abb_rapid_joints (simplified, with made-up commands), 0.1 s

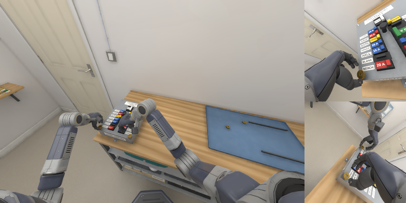R joints -18 38 -20 85 35 -89 -30, 440 120 139, 0 0 -100, 23 97 0, 35, tips 15 22 124, 24 72 125, 6 72 125, -10 40 66, -22 39 60. L joints 63 36 -57 92 31 -73 0, 531 337 85, 0 0 -100, -100 1 0, 40, tips 15 -17 124, 24 -71 125, 6 -72 125, -10 -41 65, -21 -39 59. Torso joints 655. Base. Head -3 43. Camera 115 -3 672, 73 -4 -68, -5 -100 0
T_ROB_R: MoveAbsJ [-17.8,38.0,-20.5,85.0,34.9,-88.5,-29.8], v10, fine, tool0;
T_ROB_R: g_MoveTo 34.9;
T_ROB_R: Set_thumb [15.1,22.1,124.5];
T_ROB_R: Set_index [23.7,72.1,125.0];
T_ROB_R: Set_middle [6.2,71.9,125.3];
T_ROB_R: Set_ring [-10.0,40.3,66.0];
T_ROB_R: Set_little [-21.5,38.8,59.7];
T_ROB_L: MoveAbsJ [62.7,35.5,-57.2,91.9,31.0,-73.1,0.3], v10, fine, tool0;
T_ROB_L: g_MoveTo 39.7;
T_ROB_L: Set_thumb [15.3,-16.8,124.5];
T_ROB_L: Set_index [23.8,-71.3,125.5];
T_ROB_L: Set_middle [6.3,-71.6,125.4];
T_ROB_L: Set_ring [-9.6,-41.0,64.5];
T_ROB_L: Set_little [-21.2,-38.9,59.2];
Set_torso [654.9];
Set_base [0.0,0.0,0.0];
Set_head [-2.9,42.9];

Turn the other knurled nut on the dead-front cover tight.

T_ROB_R: MoveAbsJ [-17.7,38.0,-20.4,84.9,34.9,-88.5,-29.9], v10, fine, tool0;
T_ROB_R: g_MoveTo 34.8;
T_ROB_R: Set_thumb [15.2,21.5,124.8];
T_ROB_R: Set_index [23.7,71.7,125.5];
T_ROB_R: Set_middle [6.2,72.5,125.4];
T_ROB_R: Set_ring [-10.0,40.3,66.1];
T_ROB_R: Set_little [-21.3,38.9,59.8];
T_ROB_L: MoveAbsJ [60.9,37.5,-56.8,89.2,31.8,-71.7,0.8], v150, fine, tool0;
T_ROB_L: g_MoveTo 25.1;
T_ROB_L: Set_thumb [14.7,-24.1,124.5];
T_ROB_L: Set_middle [6.3,-72.3,125.4];
T_ROB_L: Set_ring [-9.6,-40.0,66.2];
T_ROB_L: Set_little [-21.5,-39.5,58.5];
Set_base [0.1,-0.1,0.0];
